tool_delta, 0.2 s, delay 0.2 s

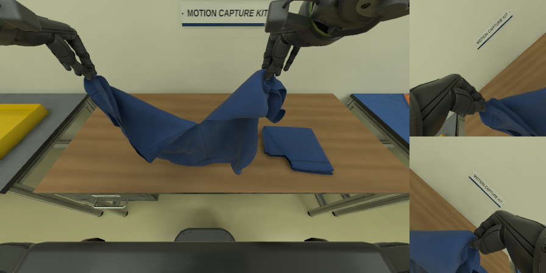R 137 146 294, 0 98 17, 0 -17 98, 0, tips 13 33 105, 17 45 106, 3 42 106, -10 38 102, -23 40 91. L -253 146 294, 1 98 18, 0 18 -98, 0, tips 13 -33 106, 18 -44 106, 4 -44 106, -10 -38 102, -24 -40 92. Base. Head 0 52. Camera 1440, 0 78 62, 100 0 0

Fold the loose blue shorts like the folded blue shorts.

R500527531499500500500t503533482i499480491m501488493r500500500l500500500 L500473531501499500501t505463480i498522490m501510495r500499500l500499500 E500500
